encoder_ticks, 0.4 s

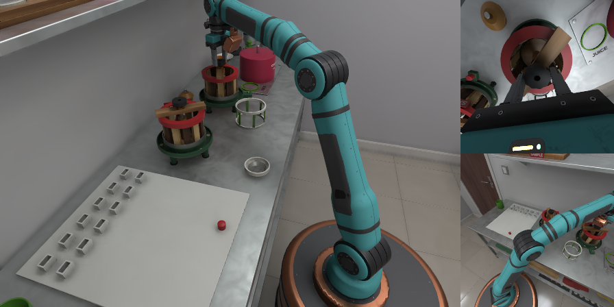R joints 70 25 59 0 96 166, 346 -782 1036, -1 0 -100, -83 -56 1, 50. Base. Camera 600 414 1499, -18 -76 -62, -97 25 -2
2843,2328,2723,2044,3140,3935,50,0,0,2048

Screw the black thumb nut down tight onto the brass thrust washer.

2844,2329,2722,2047,3142,3935,63,0,0,2048
